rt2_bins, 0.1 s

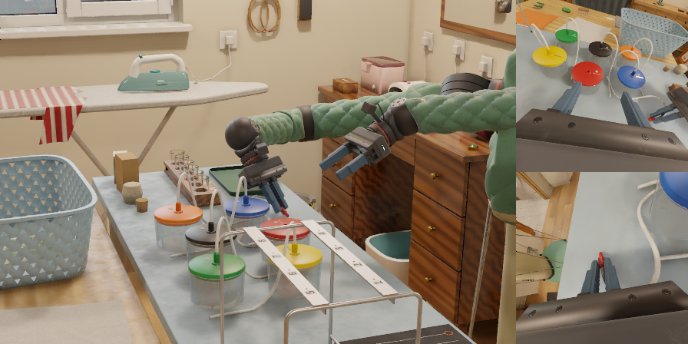R 489 -595 25, 19 61 -77, 88 -46 -14, 11. L 605 -412 177, 66 -57 -50, -66 -75 -2, 72. Camera 2327 248 724, -86 -42 -29, -44 90 0

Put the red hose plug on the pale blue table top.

0 128 128 128 128 128 128 186 128 128 128 128 128 128 88
